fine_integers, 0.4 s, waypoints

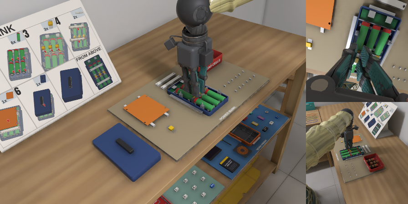R 661 217 68, 0 0 -100, 35 -94 0, 11. Camera 103 533 556, 73 -24 -64, -39 -92 -9
66131,21663,6795,-30911,-5529,-21,1084

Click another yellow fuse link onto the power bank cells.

69074,17212,6217,-30996,-5710,32,0
